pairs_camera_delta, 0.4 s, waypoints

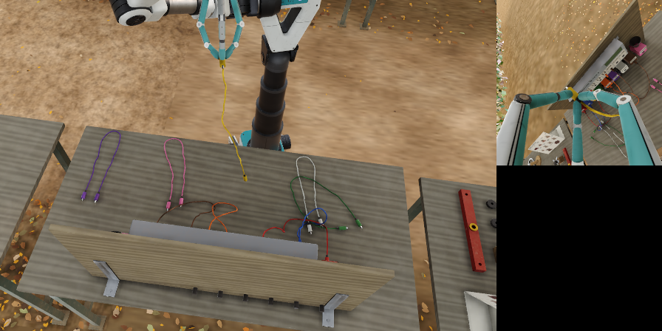R -62 -261 934, 2 98 22, -10 -22 97, 11, tips 0 -20 199, 7 0 197, -7 0 197. Base. Camera 1426, 5 -53 -85

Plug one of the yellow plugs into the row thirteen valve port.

position x=+33 y=-38 z=-35 rotation rx=-0.1 ry=+0.1 rz=-0.1 grip=+4 thumb thumb_x=+0 thumb_y=+0 thumb_z=+0 index index_x=-18 index_y=-2 index_z=-7 middle middle_x=+18 middle_y=-2 middle_z=-7 | base forward=+0 left=+0 turn_left=+0.0
